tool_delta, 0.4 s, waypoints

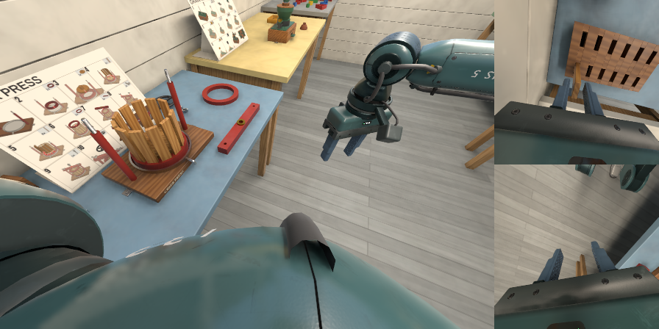R 219 321 300, -1 100 0, -97 0 -26, 54. L -794 351 96, -1 100 0, 93 0 -36, 26. Base. Head 14 51. Camera 1219, 0 77 63, 100 0 0

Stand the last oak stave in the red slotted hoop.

R500500500 L500500500500500499474 B500500501 E500500
